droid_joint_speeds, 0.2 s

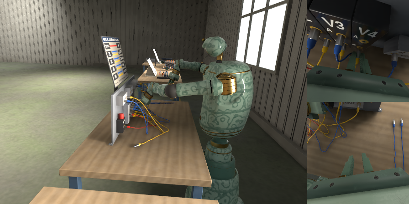R joints 39 90 -21 138 113 -89 53, 385 -327 1066, 39 16 -91, 38 -92 0, 25. L joints 85 -8 -93 60 71 -87 103, 610 -87 935, 58 1 -82, 2 -100 0, 13. Torso joints 331. Base. Camera 390 1470 1429, 6 -96 -27, -100 -8 4

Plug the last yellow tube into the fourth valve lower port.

[0.00, -0.05, 0.01, -0.02, 0.01, -0.05, 0.02, 0.78, -0.01, -0.10, 0.04, -0.32, -0.03, 0.17, -0.25, 1.00, 0.000, 0.000, 0.000, 0.00]
